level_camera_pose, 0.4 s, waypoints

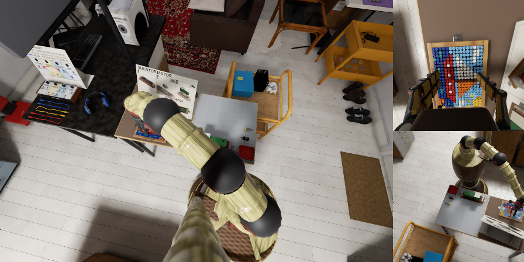R -331 942 406, 0 100 -1, 20 1 98, 98. Base. Camera 1003, 1 93 36, 100 -1 0
R417736351500600499520501598098 B500500500

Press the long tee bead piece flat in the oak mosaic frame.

R418728351493600506521495598132
